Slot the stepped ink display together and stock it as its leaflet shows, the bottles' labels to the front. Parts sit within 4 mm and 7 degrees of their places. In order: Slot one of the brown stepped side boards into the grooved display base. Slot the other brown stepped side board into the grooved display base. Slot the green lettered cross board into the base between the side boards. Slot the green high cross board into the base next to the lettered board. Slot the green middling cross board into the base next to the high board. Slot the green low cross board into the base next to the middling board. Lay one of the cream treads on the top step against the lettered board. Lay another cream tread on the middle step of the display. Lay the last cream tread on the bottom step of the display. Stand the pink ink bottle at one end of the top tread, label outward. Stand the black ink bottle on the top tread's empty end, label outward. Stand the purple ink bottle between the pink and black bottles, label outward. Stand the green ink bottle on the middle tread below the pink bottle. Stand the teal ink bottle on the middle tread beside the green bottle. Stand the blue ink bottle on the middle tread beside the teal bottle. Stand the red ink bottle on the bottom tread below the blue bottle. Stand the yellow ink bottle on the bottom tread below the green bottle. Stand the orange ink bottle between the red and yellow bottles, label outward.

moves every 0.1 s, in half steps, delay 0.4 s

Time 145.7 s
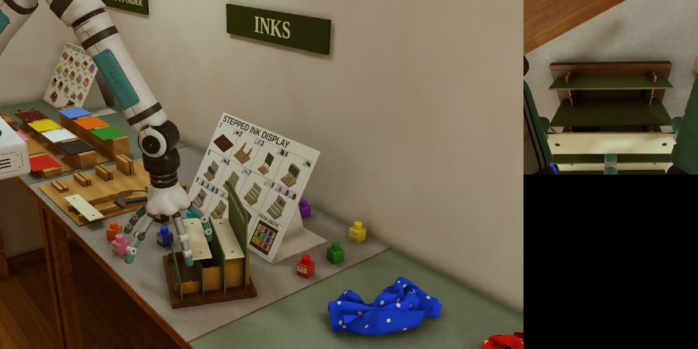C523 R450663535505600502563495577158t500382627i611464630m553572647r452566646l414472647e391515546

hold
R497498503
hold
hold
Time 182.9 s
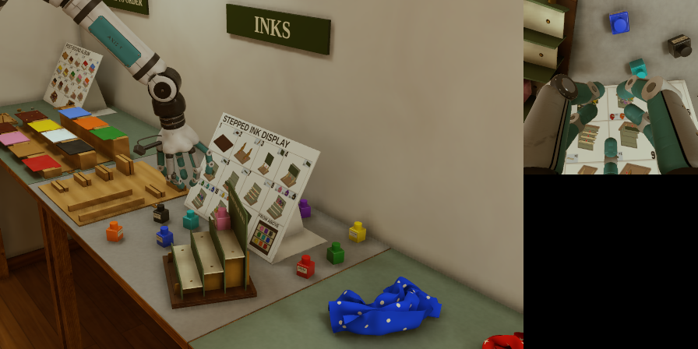C523 R451644587513599510532486594060t500475647i523492647m515520646r462553646l477492647e369513570

R448544566502472499500
R461532550500480500500
R473520530500486500500
R487508513
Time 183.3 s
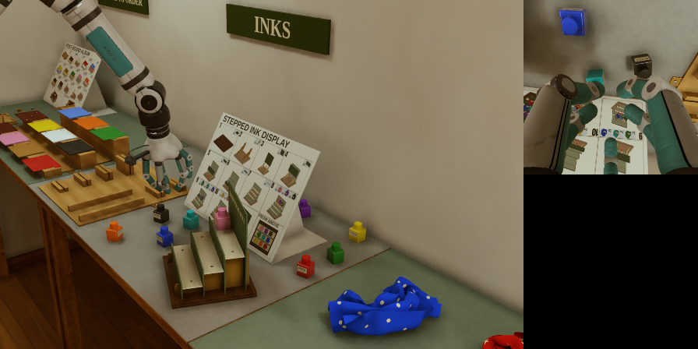C523 R438656604511599513508486599060t500475647i523492647m515520646r462553646l477492647e369514578

hold
R499498498
hold
R499500498
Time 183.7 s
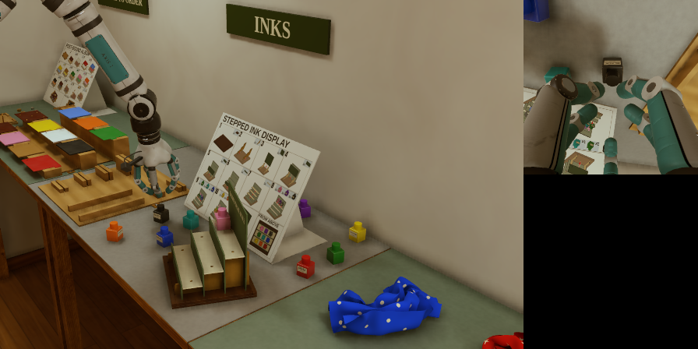C523 R430662614509599514494486599060t500475647i523492647m515520646r462553646l477492647e369517584

R500510497
R499524496
R496540495
R497550497
R499542498
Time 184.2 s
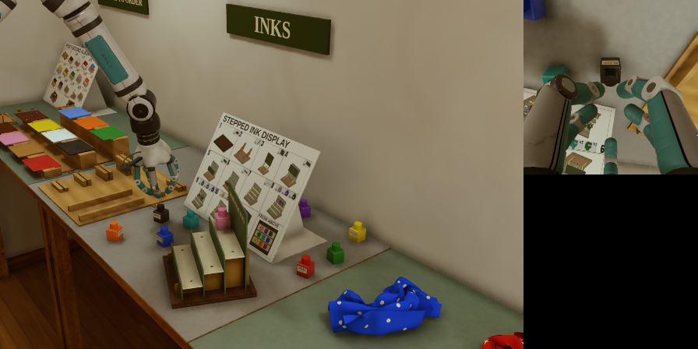C523 R430663614509599514494486599060t500475647i523492647m515520646r462553646l477492647e370517585

R500528500
R500514500
hold
hold
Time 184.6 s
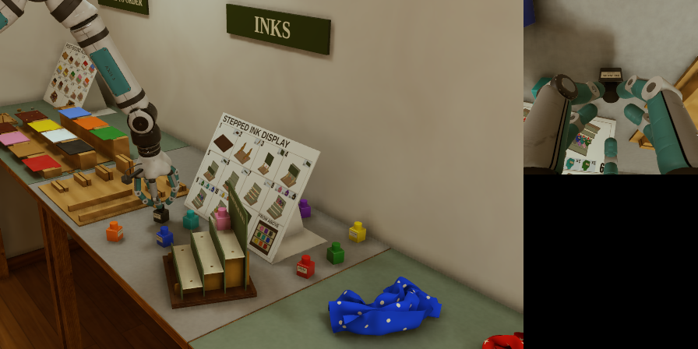C523 R430672613509599514495486599060t500475647i523492647m515520646r462553646l477492647e374522586

hold
hold
Ri494502500m496495500l506502500
hold
Ri494502500m496495500l506502500
